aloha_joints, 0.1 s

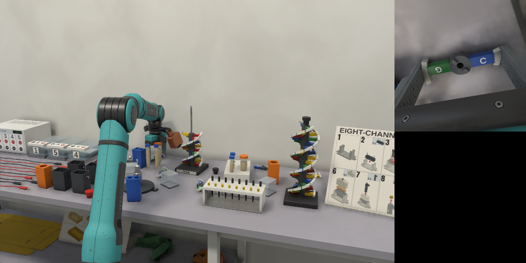R joints -29 23 83 0 74 120, 774 399 19, 0 0 -100, 100 -1 0, 99. Base. Camera -493 -777 590, 78 57 -25, 58 -81 -1
[-0.510, 0.400, 1.441, 0.000, 1.300, 2.094, 0.90, 0.000, 0.000, 0.000]

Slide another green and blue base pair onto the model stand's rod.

[-0.514, 0.384, 1.409, -0.007, 1.332, 2.082, 0.81, 0.000, 0.000, 0.000]
